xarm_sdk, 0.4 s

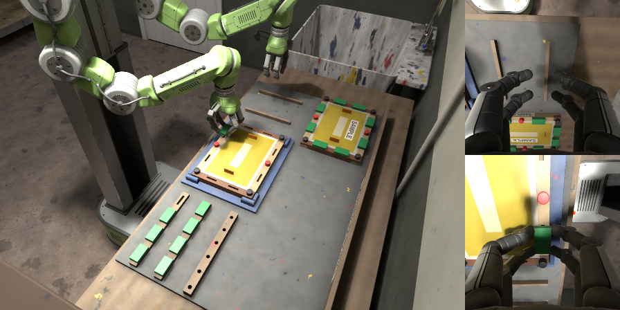R 410 12 73, 0 3 -100, -100 0 0, 20, tips 18 -17 146, 18 19 146, -18 18 145, -18 -18 145. L 460 314 130, 0 0 -100, 0 100 0, 30, tips 18 23 146, 18 -23 146, -18 -23 147, -18 23 147. Base. Camera 800 -720 813, -31 62 -72, 89 45 0
right.set_servo_cartesian([410.2, 12.4, 72.7, 179.9, 1.7, -90.1])
right.set_gripper_position(133)
right.move_thumb(18.5, -17.2, 145.6)
right.move_index(18.4, 18.5, 145.6)
right.move_middle(-18.4, 18.1, 145.3)
right.move_ring(-18.4, -17.7, 145.4)
left.set_servo_cartesian([459.6, 314.3, 130.1, 179.8, 0.1, 179.8])
left.set_gripper_position(200)
left.move_thumb(18.2, 23.2, 146.4)
left.move_index(18.4, -22.5, 146.5)
left.move_middle(-18.4, -22.6, 146.5)
left.move_ring(-18.4, 22.7, 146.6)
base.move(0.0, 0.0, 0.0)

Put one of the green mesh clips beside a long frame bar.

right.set_servo_cartesian([409.9, 6.6, 73.6, 180.5, 8.9, -90.0])
right.set_gripper_position(34)
right.move_thumb(18.9, 3.2, 136.1)
right.move_index(18.4, -11.1, 130.8)
right.move_middle(-18.4, -9.9, 132.3)
right.move_ring(-18.4, 10.8, 131.2)
left.set_servo_cartesian([459.6, 314.0, 130.1, 179.8, 0.0, 179.8])
left.set_gripper_position(203)
left.move_thumb(18.2, 23.9, 146.7)
left.move_index(18.4, -23.1, 146.1)
left.move_middle(-18.4, -22.2, 146.6)
left.move_ring(-18.4, 22.3, 146.6)
base.move(-0.2, 0.0, 0.0)
